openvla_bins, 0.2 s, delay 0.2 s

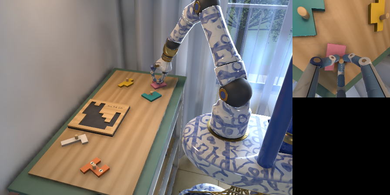R 64 -95 1375, -28 72 63, -15 -68 72, 10, tips 0 -13 145, 11 6 144, -11 6 144. Base. Camera 729, -2 -83 -56

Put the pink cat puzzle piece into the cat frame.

128 127 127 128 128 128 1 128 130 127 127 127 128 129 128 128 128 128 128
